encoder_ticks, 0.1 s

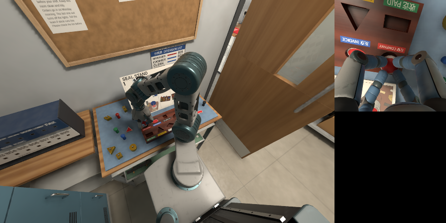R joints 25 -63 0 134 0 45 -20, 430 97 71, 2 1 -100, 54 84 2, 22, tips 0 -21 155, 20 0 155, 0 20 155, -21 0 156. Torso joints 531. Base. Head -26 52. Camera 7 130 696, 55 -27 -79, -44 -90 0
2332,1335,2051,3568,2052,2555,1818,22,0,-21,155,20,0,155,0,20,155,-21,0,156,531,0,0,2048,1752,2642

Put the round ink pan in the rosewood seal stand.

2334,1337,2055,3570,2051,2555,1813,7,0,-17,153,11,0,151,0,10,151,-11,0,151,531,0,0,2048,1753,2642
